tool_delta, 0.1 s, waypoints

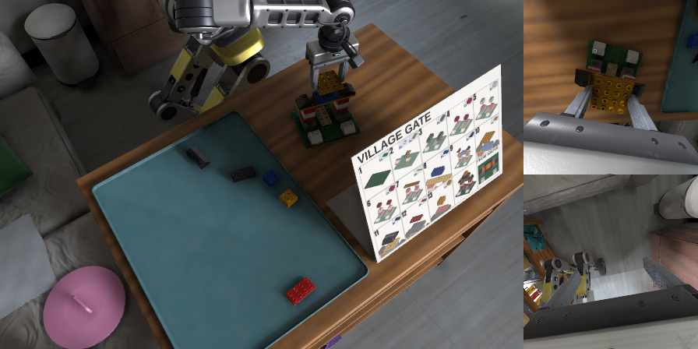R -697 848 1262, 0 100 0, -56 0 83, 110. L 133 797 740, 0 100 0, -95 0 -31, 63. Base. Camera 1735, -4 86 51, 100 4 0

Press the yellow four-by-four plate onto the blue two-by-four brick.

R500500500500500500500 L500501500500500500490 B500500500
